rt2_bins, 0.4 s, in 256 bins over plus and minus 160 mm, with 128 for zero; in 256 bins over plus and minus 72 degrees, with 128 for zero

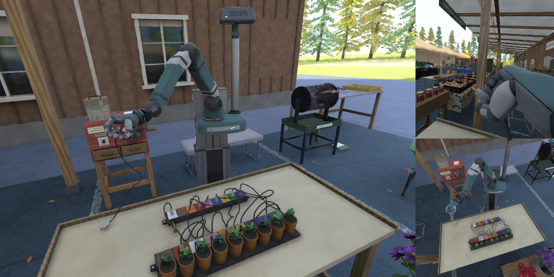R 556 -459 447, 76 -23 -61, 13 -87 48, 2, tips 18 34 107, 19 55 109, 6 46 62. Base. Camera 1317 -181 712, -93 10 -37, 13 99 -5

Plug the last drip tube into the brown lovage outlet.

0 113 182 74 88 175 141 255 129 130 127 128 127 127 128 128 128 128 128 128
